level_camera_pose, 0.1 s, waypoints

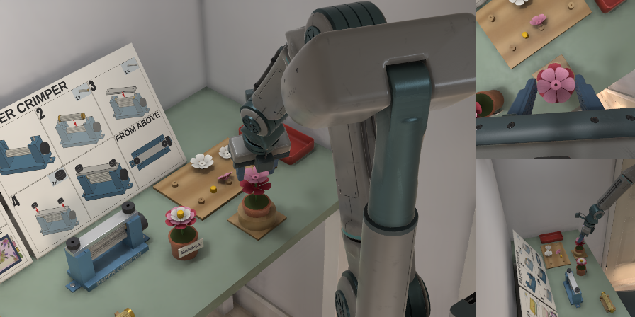R -8 1020 1233, -10 92 38, 96 -1 28, 53. Camera 1158, -3 62 78, 100 4 0
R498755558490592538596499528053

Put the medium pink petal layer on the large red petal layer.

R498758558490592538596499528049
